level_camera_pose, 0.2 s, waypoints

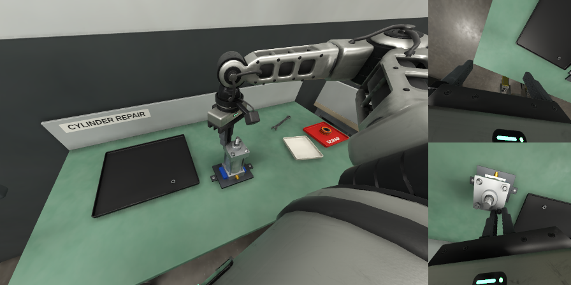R 37 315 327, 0 100 -1, -69 -1 -73, 12. L -409 222 77, 0 100 0, 84 0 54, 110. Base. Head -33 45. Camera 474, 0 71 71, 100 0 0
R509579332500600499431499427012 L398555269500600500584500554110 B500500500 E500500

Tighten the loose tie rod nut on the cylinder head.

R510579332500600500405499468000 E501500
